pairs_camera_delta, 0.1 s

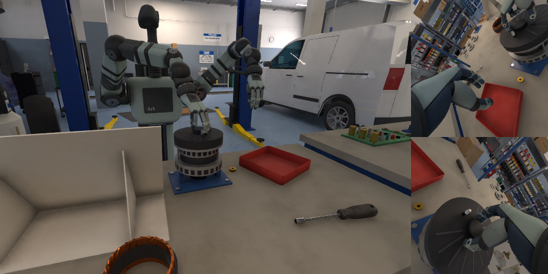R -23 -26 678, 0 94 33, 55 28 -79, 53, tips 13 7 105, 20 72 106, 5 72 105, -8 34 55. L 176 -121 786, -2 95 32, -7 -32 95, 35, tips 12 -16 105, 20 -63 105, 5 -63 105, -8 -34 56. Base. Camera 384, 1 -95 -33

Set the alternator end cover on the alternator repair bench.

R: position x=+0 y=+0 z=-1 grip=-6 thumb thumb_x=+0 thumb_y=+4 thumb_z=+0 index index_x=+0 index_y=-4 index_z=+0 middle middle_x=+0 middle_y=-5 middle_z=+0 ring ring_x=+0 ring_y=+0 ring_z=+0 | L: position x=+0 y=+0 z=+0 grip=-1 thumb thumb_x=+0 thumb_y=+0 thumb_z=+0 middle middle_x=+0 middle_y=+1 middle_z=+0 ring ring_x=+0 ring_y=+0 ring_z=+0 | base forward=+0 left=+0 turn_left=+0.0
